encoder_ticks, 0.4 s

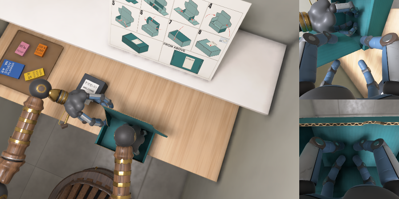R joints 34 11 -51 88 7 -94 -26, 590 -157 18, 1 -1 -100, 72 69 0, 39, tips 0 -30 176, 28 1 176, 0 28 176, -28 0 177. L joints -20 14 24 80 50 -93 -43, 650 -3 140, 4 -83 -56, -72 37 -59, 85, tips 0 52 179, 55 2 179, 0 -52 179, -53 0 179. Torso joints 564. Base. Camera 573 -261 1134, 21 8 -97, 35 -94 0
2435,2169,1463,3053,2131,975,1753,39,0,-30,176,28,1,176,0,28,176,-28,0,177,1825,2209,2317,2961,2622,994,1555,85,0,52,179,55,2,179,0,-52,179,-53,0,179,564,0,0,2048

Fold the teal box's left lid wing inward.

2439,2161,1464,3046,2132,996,1747,45,0,-33,178,33,0,178,0,32,178,-33,0,178,1801,2196,2302,2984,2627,1040,1539,50,0,32,179,35,0,179,0,-33,179,-34,0,179,564,0,0,2048
